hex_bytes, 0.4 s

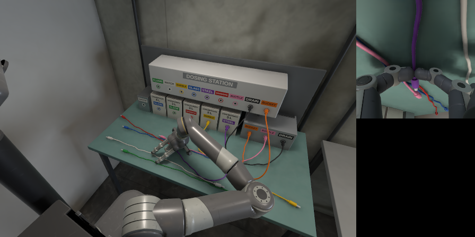R -42 822 697, -24 93 29, -84 -5 -53, 0, tips 0 -14 157, 30 126 156, 0 8 159, -30 120 160. Base. Camera 1648, -1 65 76, 100 2 0

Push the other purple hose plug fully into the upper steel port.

7DC8077B6800800800FFF80083C7CD8008008008007B07B4800787852800800800
